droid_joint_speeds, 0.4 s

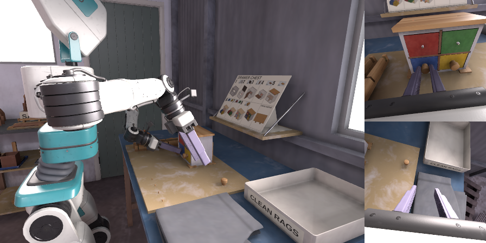R joints 104 79 -100 129 -112 80 49, 450 -363 183, 45 -14 -88, 0 -99 16, 55. L joints 70 23 -115 113 -5 -89 -64, 520 63 54, 90 -2 -43, 0 -100 5, 25. Torso joints 365. Base. Camera 167 -932 448, 35 91 -22, 93 -36 0

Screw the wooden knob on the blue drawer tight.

[0.00, 0.00, 0.00, 0.00, 0.00, 0.00, 0.00, 0.57, 0.10, -0.87, -0.36, -0.71, 0.64, -0.81, -1.37, 0.85, 0.000, 0.000, 0.000, 0.000]
